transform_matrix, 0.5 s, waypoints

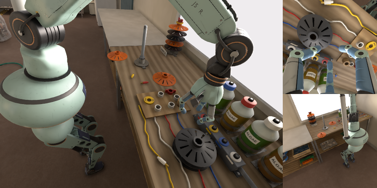R 371 -456 955, 0 0 -100, 26 97 0, 56, tips 0 -36 147, 31 18 147, -31 18 146. Base. Camera 6 -614 1324, 44 60 -67, 85 -51 10
matrix: -0.965 0.262 -0.002 0.371 0.262 0.965 0.003 -0.456 0.002 0.002 -1.000 0.955; gripper: 0.056; thumb: 0.000 -0.036 0.147; index: 0.031 0.018 0.147; middle: -0.031 0.018 0.146
base: 0.000 0.000 0.000

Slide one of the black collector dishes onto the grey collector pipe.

matrix: -0.965 0.263 0.000 0.356 0.263 0.965 -0.006 -0.522 -0.002 -0.006 -1.000 0.910; middle: -0.032 0.019 0.146
